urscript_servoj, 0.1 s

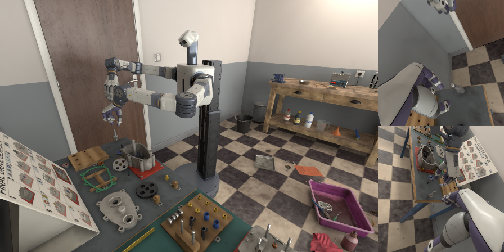R joints 97 33 -83 89 107 -66 -20, 568 -43 1073, 0 -1 -100, 27 96 -1, 96, tips 15 -12 123, 21 106 124, 4 106 125, -13 107 122, -28 104 102. L joints 81 49 -78 96 84 -59 1, 605 164 976, 1 -1 -100, -70 72 -1, 14, tips 15 -27 124, 15 -67 126, 6 -44 74, -10 -40 66, -21 -40 59. Torso joints 668. Base. Camera 621 1167 1379, -39 -82 -41, -91 42 1
servoj([1.6934, 0.5826, -1.4520, 1.5473, 1.8743, -1.1508, -0.3431]) # right
rq_move(0) # right
set_thumb([0.015, -0.012, 0.123]) # right
set_index([0.021, 0.106, 0.124]) # right
set_middle([0.004, 0.106, 0.125]) # right
set_ring([-0.013, 0.107, 0.122]) # right
set_little([-0.028, 0.104, 0.102]) # right
servoj([1.4194, 0.8498, -1.3551, 1.6756, 1.4697, -1.0247, 0.0127]) # left
rq_move(218) # left
set_thumb([0.015, -0.027, 0.124]) # left
set_index([0.015, -0.067, 0.126]) # left
set_middle([0.006, -0.044, 0.074]) # left
set_ring([-0.010, -0.040, 0.066]) # left
set_little([-0.021, -0.040, 0.059]) # left
set_torso([0.668])
set_base([0.000, 0.000, 0.0000])

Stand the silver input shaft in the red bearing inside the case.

servoj([1.6927, 0.5823, -1.4524, 1.5483, 1.8735, -1.1497, -0.3421]) # right
servoj([1.4139, 0.7787, -1.3805, 1.6407, 1.4263, -1.0014, 0.0565]) # left
rq_move(219) # left
set_middle([0.006, -0.044, 0.075]) # left
set_base([0.000, 0.000, 0.0005])
